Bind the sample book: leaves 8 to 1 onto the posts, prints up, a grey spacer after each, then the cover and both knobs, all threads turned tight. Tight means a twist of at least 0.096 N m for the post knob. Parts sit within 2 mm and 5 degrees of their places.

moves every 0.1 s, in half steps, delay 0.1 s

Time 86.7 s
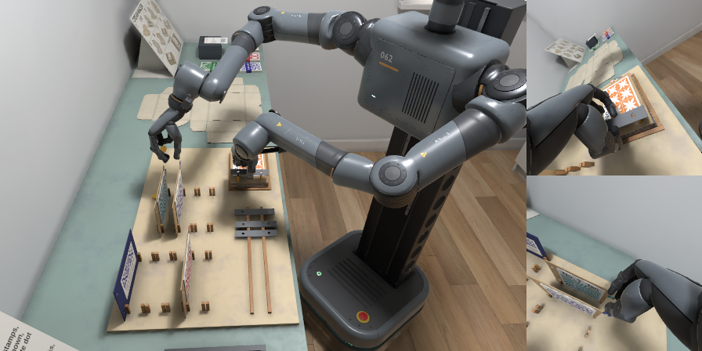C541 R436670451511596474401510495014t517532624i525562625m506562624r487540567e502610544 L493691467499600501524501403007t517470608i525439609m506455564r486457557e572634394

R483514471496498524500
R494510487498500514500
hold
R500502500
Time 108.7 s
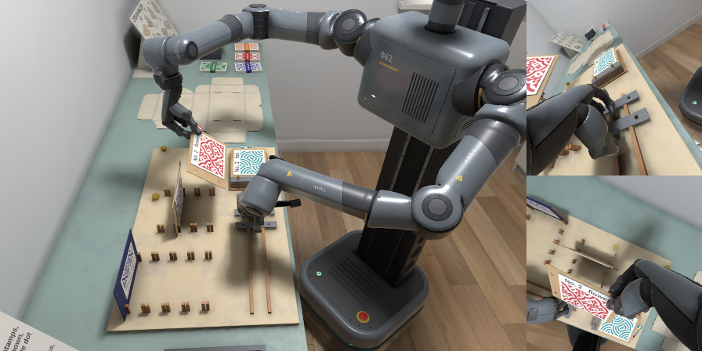C541 R458652466578559480441580507000t517539623i524554625m506554624r487542557e500602542 L499699424499600499525500403013t517475608i526434609m506456575r487460566e587636374

R544518603506502463500
R544532601506502464500i499482492m500488494r500501500
R540552590506502466500e518492527
R538572577507502469500
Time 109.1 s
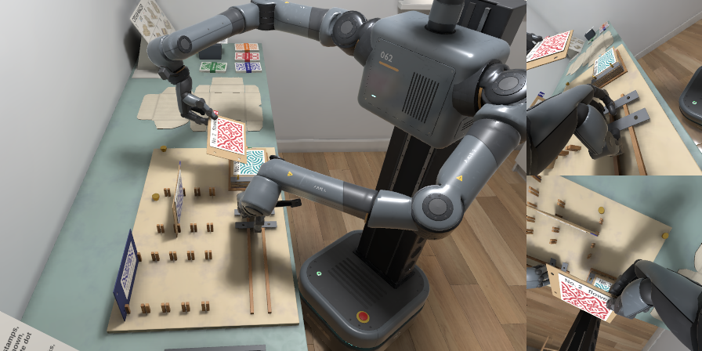C541 R469658490591535480467594511000t517539623i524554625m506554624r486543557e505599550 L499699425499600499525500403013t517475608i526434609m506456575r487460566e587636374

R542590556507502469500
R545598534505502468500
R540586517505502472500
R528562505503502480500
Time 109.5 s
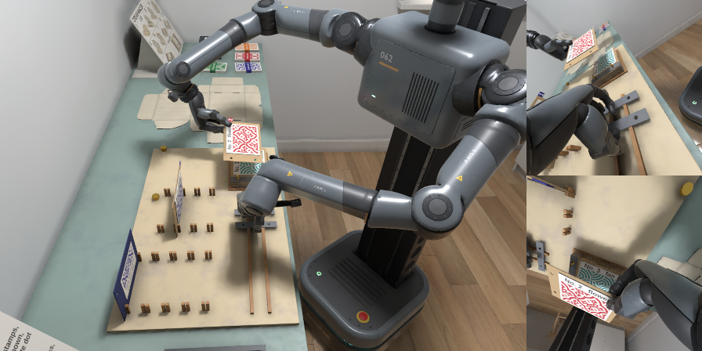C541 R478675498596516479487598515000t517539623i524554625m506554624r486543557e505608549 L499699425499600499525500403013t517475608i526434609m506456575r487460566e587636374

R516534501502500490500
R506512501
hold
R500500500
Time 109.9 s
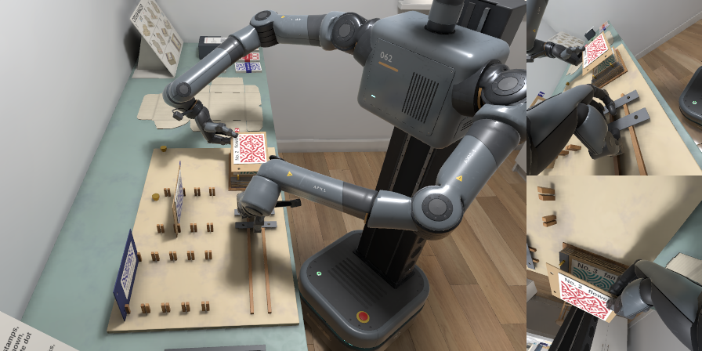C541 R481681498597510479494598516000t517539623i524554625m506554624r486543557e505612548 L499699424499600499525500403013t517475608i526434609m506456575r487460566e587636374

hold
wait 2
R500506498504502501500 L500502500500502500500
R500512498506504503500 L500504500
R500514500506502503500 L498514500
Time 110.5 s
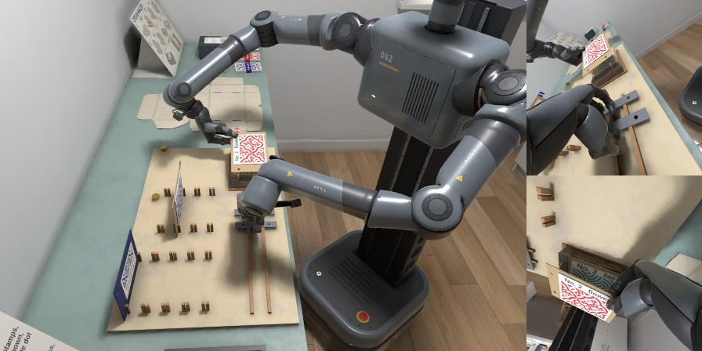C541 R480682498597511478493598518000t517539623i524554625m506554624r486543557e505612548 L499699425499600499524500403013t517475608i526434609m506456575r487460566e586636375

R500514500t505527488 L500522500
R500514498 L500518500
R500512500 L500512498t501497500i500503500
R502512502 Lt501495500i500505500
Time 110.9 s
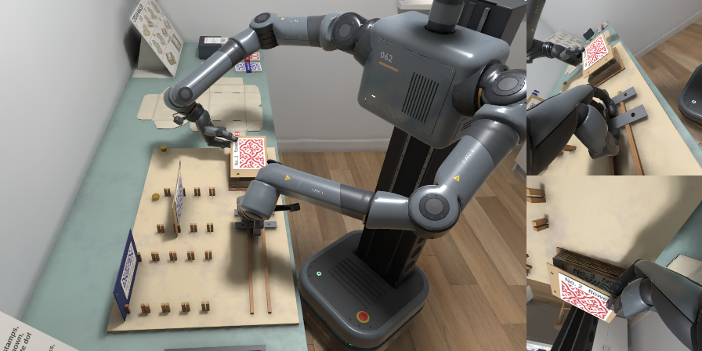C541 R480686498597512478492598520000t517539623i524554625m506554624r486543557e505614547 L499703424499600499524500403012t517474608i526434609m506456575r487460566e586638376

R502512502 Li499505500
R500508500 Lt500497500i500506500
R500506500 Lt500501499i500502498
Lt501498498i500503497m500500497r500500498
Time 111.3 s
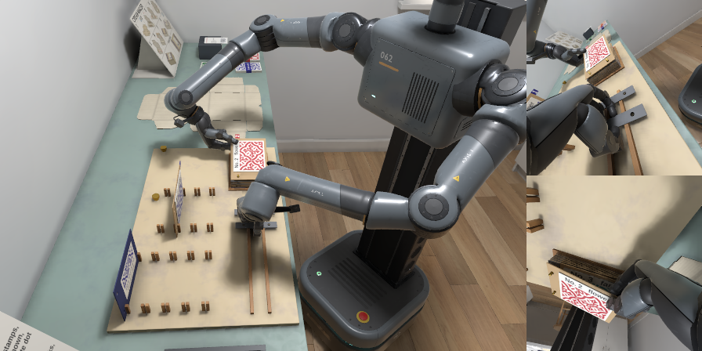C541 R480688498597512478492598520000t517539623i524554625m506554624r486543557e505615546 L499703425499600499524500403007t517471608i525438610m506456575r487460566e586638376

Lr500500497
Lt501496499i500503499m500500497
Lt500497499m500500497r500500497
Lm500500497r500500497
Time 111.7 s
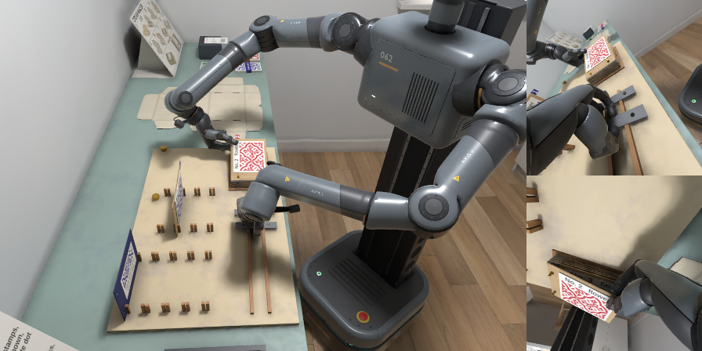C541 R481688498597512478492598520000t517539623i524554625m506554624r486543557e505615546 L499703424499600499524499403007t517471607i525439608m506456571r487460563e586638376

Lt500497499m500500497
Rt503521492i499486494m500492496 Lm500500497r500499498
Rt501507498i500495499m500497499 L500500500
R500498500t500499500i500501500m500501500 L500496500
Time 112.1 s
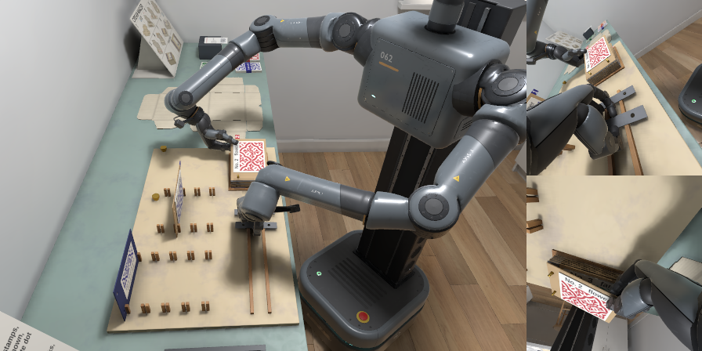C541 R481688498597512478492598520000t517538624i524554625m506554624r486543557e505615546 L499703424499600499524499403007t517471607i525439609m506456568r487459560e586638376

R500496500t500499500i500501500m500501500 L500490500
R501494504t500499499i500504500m500502499 L500480500t501496499i500504499m500500499r500499499
R506492515t500499500i500503500m500502500 L500470500
R509490530t500495500i501506500m500506500r500499501 L500464500i500505499m500499498r500499498
